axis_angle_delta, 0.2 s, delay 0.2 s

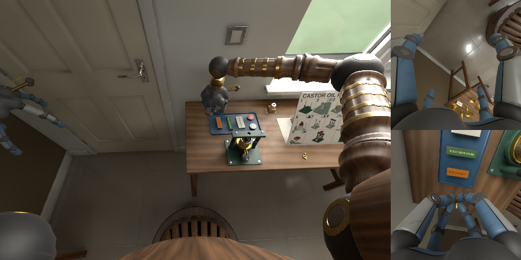R 673 -123 141, 2 0 -100, -83 56 -2, 10, tips 0 -12 179, 15 1 179, 0 17 179, -14 0 178. L 500 609 315, 0 0 -100, 0 -100 0, 195, tips 0 110 179, 110 0 179, 0 -110 179, -110 0 179. Base. Camera 106 -1 855, 53 -3 -84, -5 -100 0

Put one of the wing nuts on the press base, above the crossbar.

right position: -7.7 -4.7 4.9; rotation: 0.05 0.53 0.85 1.8; gripper: 0.0; thumb: 0.0 1.1 -0.6; index: -1.8 -0.1 -1.0; middle: 0.0 -1.7 -1.0; ring: 1.5 0.1 -0.9
left position: 0.0 0.0 0.0; rotation: 0.89 -0.46 -0.01 0.1
base: 0.0 0.0 0.0
